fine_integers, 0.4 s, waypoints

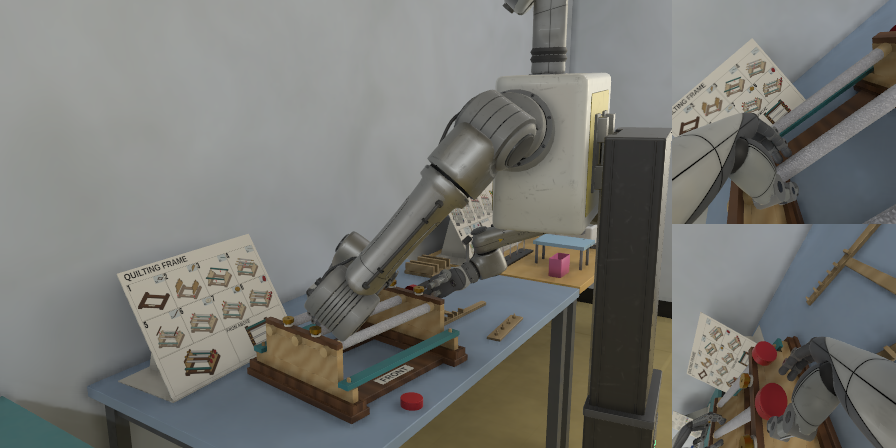R 449 -353 142, 29 96 -4, 78 -25 -57, 62, tips 12 12 134, 26 90 135, 7 90 135, -11 44 71. L 547 -5 147, 0 0 -100, -96 28 0, 36, tips 14 -24 134, 26 -77 135, 7 -77 135, -11 -44 71. Base. Camera -211 1291 739, 48 -85 -22, -87 -49 -3
44938,-35323,14208,-16004,-5583,-9561,6161,1227,1185,13354,2602,8971,13546,671,8960,13500,-1103,4352,7061,54705,-525,14714,18868,-25095,14,3621,1425,-2432,13415,2564,-7673,13528,667,-7673,13534,-1069,-4363,7064,0,0,0

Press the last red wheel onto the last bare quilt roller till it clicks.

43594,-40042,18719,-16177,-7996,-8365,6153,1217,1222,13355,2599,9073,13545,672,8940,13496,-1106,4318,7068,54704,-539,14714,18869,-25097,12,3591,1444,-2351,13398,2569,-7706,13551,660,-7664,13537,-1069,-4360,7088,-1,2,-1
